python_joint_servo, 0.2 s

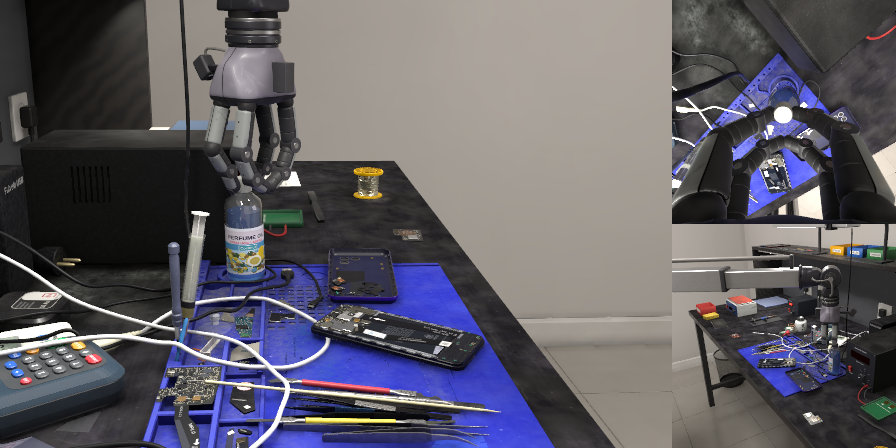R joints -53 245 238 0 -90 95, 630 770 902, 0 0 -100, 74 -67 0, 13, tips 19 -15 146, 18 14 146, -18 5 143, -18 -5 143. Torso joints 818. Camera -198 742 1087, 96 -7 -27, -7 -100 1
arm.servo_j([-0.924, 0.245, 0.238, 0.004, -1.568, 1.660])
arm.gripper.move(0.013)
arm.move_thumb(0.019, -0.015, 0.146)
arm.move_index(0.018, 0.014, 0.146)
arm.move_middle(-0.018, 0.005, 0.143)
arm.move_ring(-0.018, -0.005, 0.143)
torso.move(0.818)

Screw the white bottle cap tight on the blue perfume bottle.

arm.gripper.move(0.000)
arm.move_thumb(0.019, 0.017, 0.127)
arm.move_index(0.018, -0.028, 0.117)
arm.move_middle(-0.018, -0.029, 0.117)
arm.move_ring(-0.018, 0.029, 0.118)
torso.move(0.812)
